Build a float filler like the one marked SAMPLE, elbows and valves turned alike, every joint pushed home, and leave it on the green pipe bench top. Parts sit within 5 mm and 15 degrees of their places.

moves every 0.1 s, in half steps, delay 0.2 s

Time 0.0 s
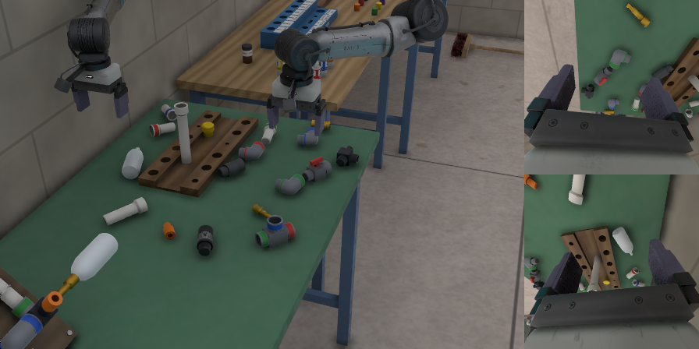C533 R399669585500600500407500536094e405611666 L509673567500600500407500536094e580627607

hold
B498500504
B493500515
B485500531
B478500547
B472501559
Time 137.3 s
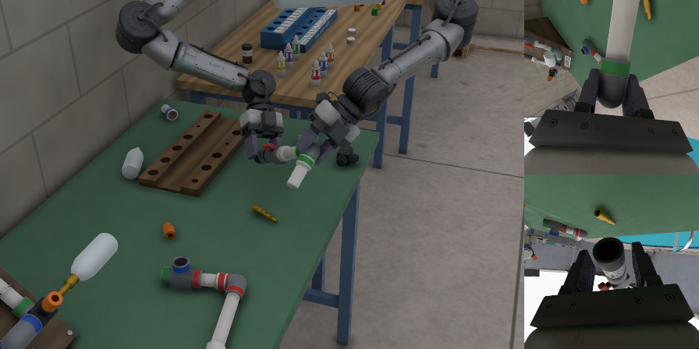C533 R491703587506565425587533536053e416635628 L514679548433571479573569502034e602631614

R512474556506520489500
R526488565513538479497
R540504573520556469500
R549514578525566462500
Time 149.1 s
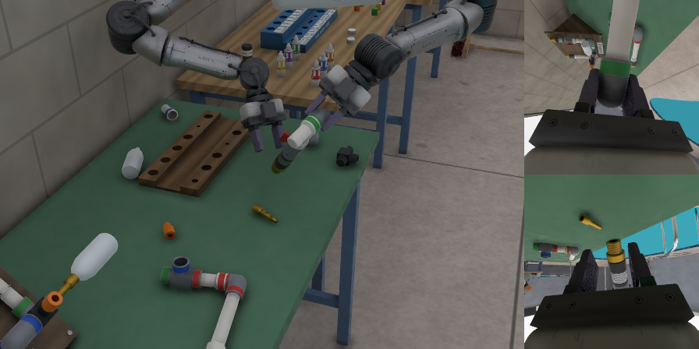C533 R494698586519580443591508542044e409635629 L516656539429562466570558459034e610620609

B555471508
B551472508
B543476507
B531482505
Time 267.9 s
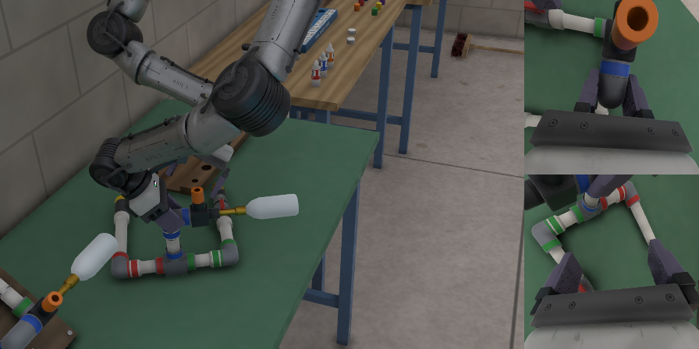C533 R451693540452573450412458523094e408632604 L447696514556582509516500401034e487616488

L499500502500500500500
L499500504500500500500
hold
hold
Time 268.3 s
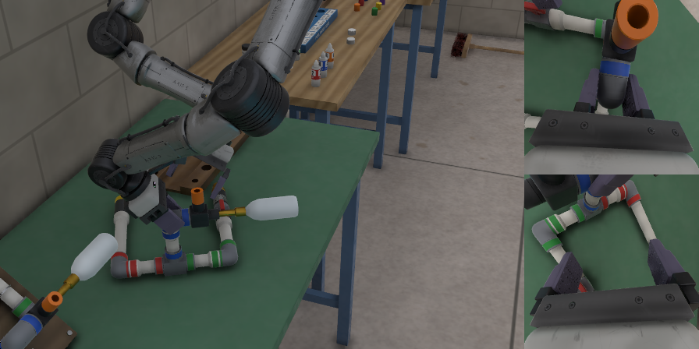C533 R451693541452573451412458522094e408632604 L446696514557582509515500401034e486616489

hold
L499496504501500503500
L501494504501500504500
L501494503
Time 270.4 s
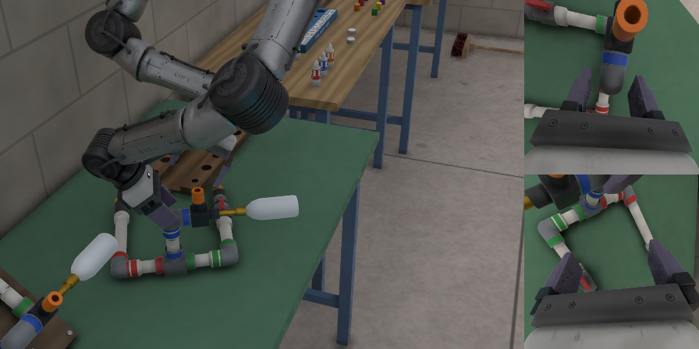C533 R453686543452573450412458522094e406631605 L443690514555583509515500401053e486614487

R511470512 L480390496
R505484504 L485400495e491444468
L490430499500500500500e487444475
R500500500 L496462499e490464484
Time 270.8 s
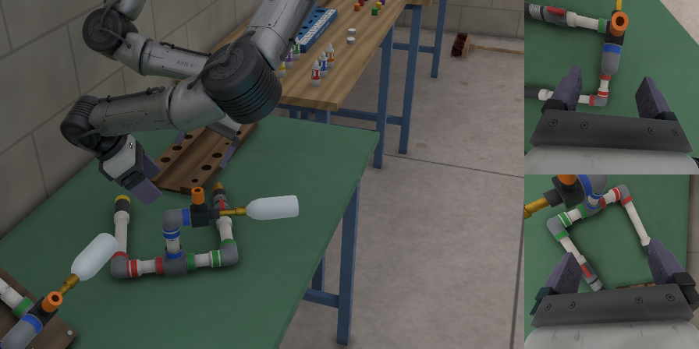C533 R457677547453573450412458522094e405630604 L437671513555583509515500401081e484606482

hold
hold
hold
hold
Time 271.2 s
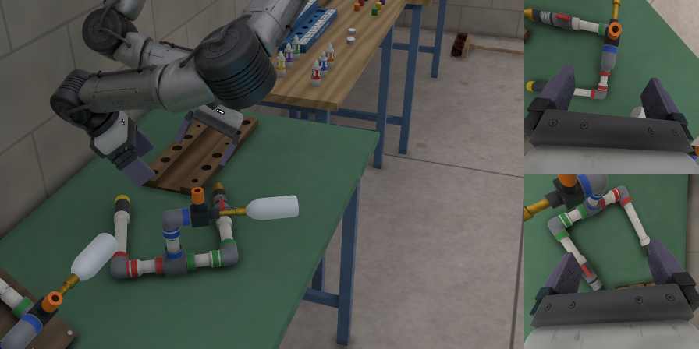C533 R457676547452573450412458522094e405630604 L436662512555583509515500401093e482598478

hold
hold
hold
hold
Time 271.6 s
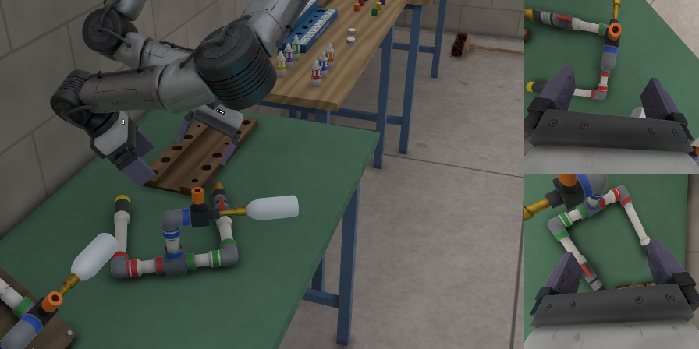C533 R457676547452573450412458522094e405630604 L436662512555583509515500401093e482598478

R502500501
hold
hold
hold
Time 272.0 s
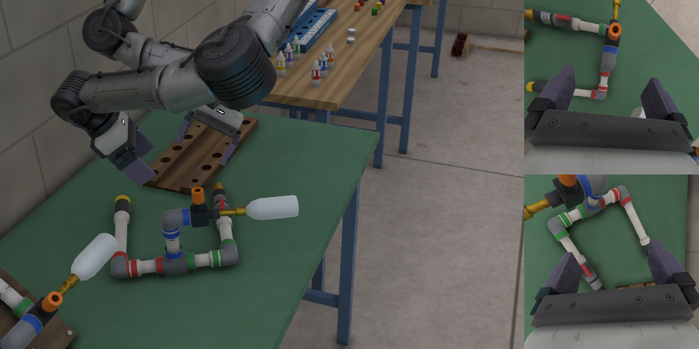C533 R457676547452573450412458522094e406630604 L436662512555583509515500401093e482598478

hold
hold
hold
hold
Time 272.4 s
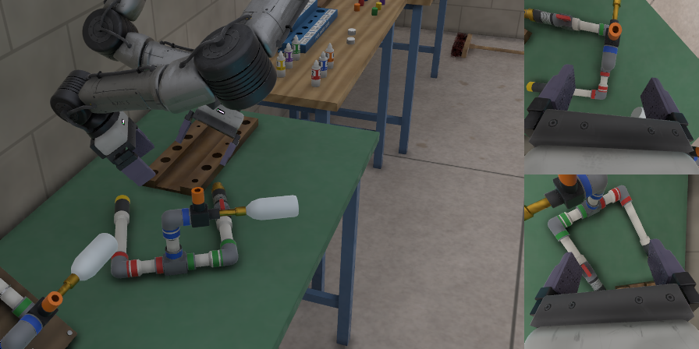C533 R457676547452573450412458522094e406630604 L436662512555583509515500401093e482598478

done
